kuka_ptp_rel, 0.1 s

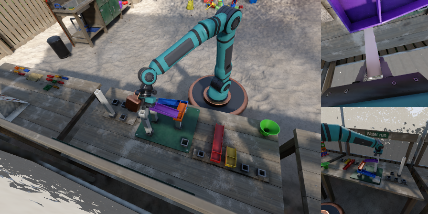R joints 32 9 95 30 47 -50, 778 -351 226, 63 4 -78, -6 100 0, 30. Camera 1101 -25 893, -50 -31 -81, -40 91 -11

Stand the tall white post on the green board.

PTP_REL {A1 0.01, A2 -0.01, A3 0.22, A4 0.11, A5 -0.17, A6 -0.16}
GRIP(17.7)
